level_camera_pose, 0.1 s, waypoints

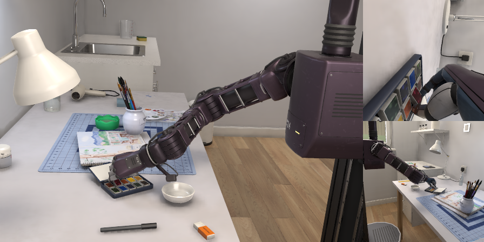R -155 506 1067, -45 66 61, -81 0 -59, 6, tips 12 27 105, 13 55 105, 6 37 56, -8 35 51, -18 34 45. Camera 1281, 2 29 96, 100 -6 0
R461626517455566561419500441006t500500500i500500500m500500500r500500500l500500500

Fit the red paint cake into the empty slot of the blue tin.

R461626517456566561419500441007t500498500i500501500
